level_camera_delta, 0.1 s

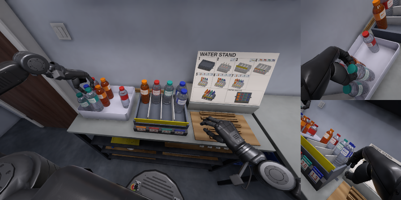R 244 435 226, -29 71 64, -29 -71 64, 16, tips 15 31 124, 24 62 126, 6 62 126, -10 40 66, -21 39 60. L -338 363 412, 0 100 0, -53 0 -85, 22, tips 15 -27 124, 24 -64 126, 6 -64 126, -10 -41 58, -21 -39 53. Base. Head 19 45. Camera 587, -1 74 67, 100 2 0

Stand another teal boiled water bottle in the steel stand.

R500500500500500500501t500500500i500500500m500500500r500499500l500500500 L511457499500500500485t503470489i498515495m500516494r500499499l500499498 B500500500
